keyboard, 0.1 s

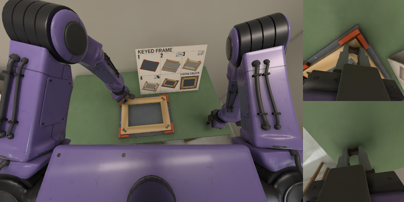R 359 683 176, 0 100 0, 19 0 98, 25. L -177 653 319, 0 100 -1, 64 0 77, 25. Base. Head 0 64. Camera 708, 0 90 44, 100 0 0

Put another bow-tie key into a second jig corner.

R> x10 L> f3 x25
